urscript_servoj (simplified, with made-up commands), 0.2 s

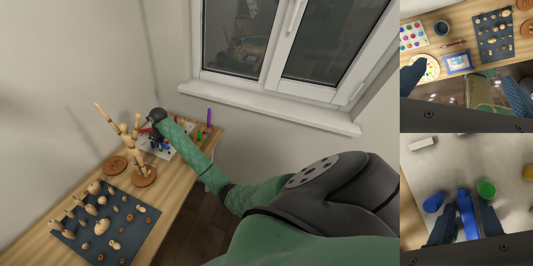R joints 21 13 -9 99 20 -107 -12, 787 -254 806, 15 7 -99, 43 -90 0, 34. L joints 144 61 -114 120 123 -99 56, 562 310 1411, 0 0 -100, 0 -100 0, 110. Torso joints 748. Base. Head -37 43. Camera 127 -46 1512, 58 -43 -69, -60 -80 1
right: servoj([0.3717, 0.2239, -0.1598, 1.7229, 0.3406, -1.8750, -0.2141])
right: rq_move(176)
left: servoj([2.5207, 1.0615, -1.9968, 2.0970, 2.1521, -1.7215, 0.9826])
left: rq_move(0)
set_torso([0.748])
set_base([0.000, 0.000, 0.0000])
set_head([-0.6396, 0.7592])

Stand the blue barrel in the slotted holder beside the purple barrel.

right: servoj([0.3697, 0.2231, -0.1563, 1.7238, 0.3440, -1.8697, -0.2155])
right: rq_move(213)
set_base([0.000, 0.000, 0.0002])
